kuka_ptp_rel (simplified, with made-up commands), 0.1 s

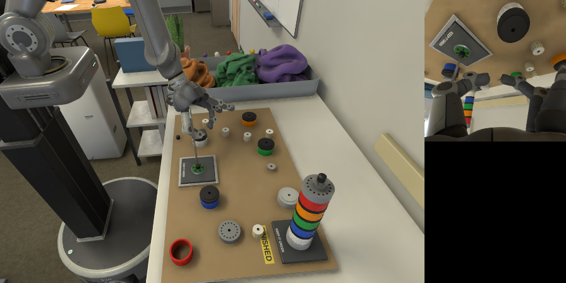R joints -13 36 -23 133 18 -15 -63, 542 -136 115, 40 -30 -87, 63 77 3, 20, tips 0 -23 158, 30 125 157, 0 21 160, -30 122 159. Torso joints 843. Base. Camera 520 -766 626, 4 75 -67, 99 -10 -5

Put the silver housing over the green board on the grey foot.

PTP_REL {A1 1.25, A2 1.21, A3 0.11, A4 -3.66, A5 -1.31, A6 2.68, A7 -0.74}
GRIP(20.3)
